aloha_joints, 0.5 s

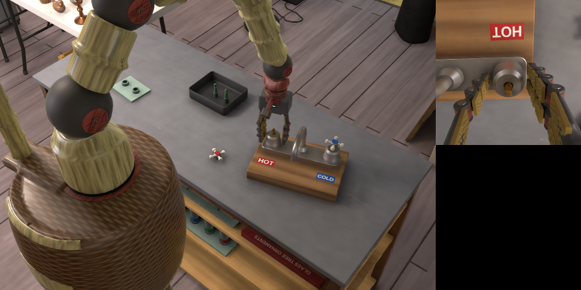R joints 17 38 41 78 0 22 -28, 579 -163 92, 0 0 -100, -19 98 0, 57. Torso joints 431. Base. Camera -399 -636 1178, 57 40 -72, 54 -84 -4
[0.290, 0.667, 0.720, 1.353, 0.000, 0.393, -0.486, 0.43, 0.431, 0.000, 0.000, 0.000]

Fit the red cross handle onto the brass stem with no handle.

[0.289, 0.627, 0.715, 1.379, -0.002, 0.410, -0.483, 0.48, 0.431, 0.000, 0.000, 0.000]
